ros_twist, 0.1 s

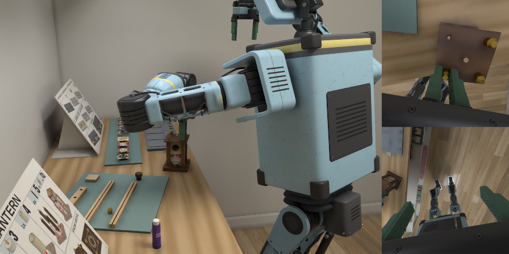R 417 -113 491, 0 0 -100, 0 -100 0, 110. L 345 258 140, 1 1 -100, 64 -77 0, 12. Base. Camera -634 963 578, 76 -57 -31, -60 -80 1

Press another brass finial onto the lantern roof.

right_twist: {linear: {x: 0.000, y: 0.000, z: 0.000}, angular: {x: 0.00, y: 0.00, z: 0.00}}
right_gripper: {position: 0.110}
left_twist: {linear: {x: 0.000, y: 0.000, z: 0.000}, angular: {x: 0.00, y: 0.00, z: 0.00}}
left_gripper: {position: 0.000}
cmd_vel: {linear: {x: 0.000, y: 0.000}, angular: {z: 0.00}}
